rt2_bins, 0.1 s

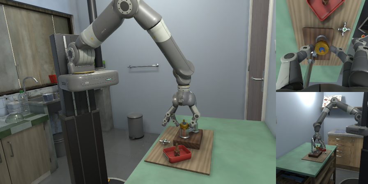R 467 339 121, -1 0 -100, -91 -41 1, 49, tips 0 -38 176, 30 99 174, 0 35 178, -30 99 174. Base. Camera 980 -363 473, -77 61 -20, 63 77 -8

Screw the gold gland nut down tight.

0 128 128 128 128 128 167 171 128 128 128 128 132 125 128 128 128 128 132 125 128 128 128
